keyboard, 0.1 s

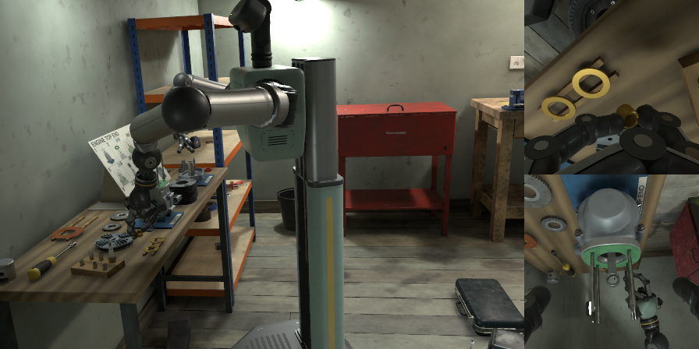R -377 370 1728, -9 70 -71, 99 0 -13, 99, tips 0 -59 145, 23 100 132, 0 57 147, -23 103 129. L -366 510 1302, -19 96 20, -78 -2 -63, 9, tips 0 29 152, 23 39 43, 0 2 138, -23 40 39. Base. Camera 596, -1 27 96, 100 5 0

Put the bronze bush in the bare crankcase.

L> a3 r8 w16 i5 q2 l2 x9
